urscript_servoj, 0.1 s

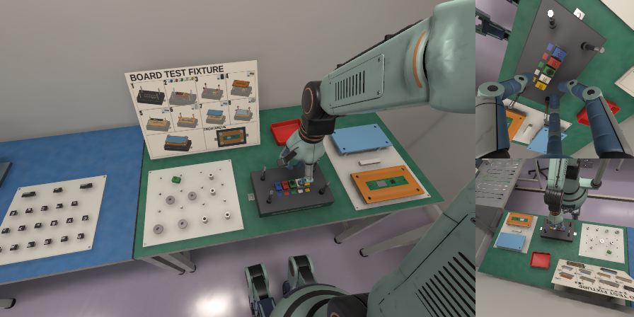R joints 4 1 126 1 42 -5, 332 -27 125, -1 0 -100, 100 0 -1, 35, tips 0 -46 147, 13 8 147, -14 8 147. Torso joints 165. Base. Head -10 56. Camera 49 198 643, 55 -10 -83, -17 -98 0
servoj([0.0772, 0.0143, 2.2066, 0.0202, 0.7335, -0.0883])
rq_move(192)
set_thumb([0.000, -0.046, 0.147])
set_index([0.013, 0.008, 0.147])
set_middle([-0.014, 0.008, 0.147])
set_torso([0.165])
set_base([0.000, 0.000, 0.0000])
set_head([-0.1746, 0.9760])

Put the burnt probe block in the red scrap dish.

servoj([0.0733, 0.0782, 2.2341, 0.0215, 0.6418, -0.0878])
rq_move(191)
set_index([0.013, 0.008, 0.146])
set_middle([-0.013, 0.008, 0.146])
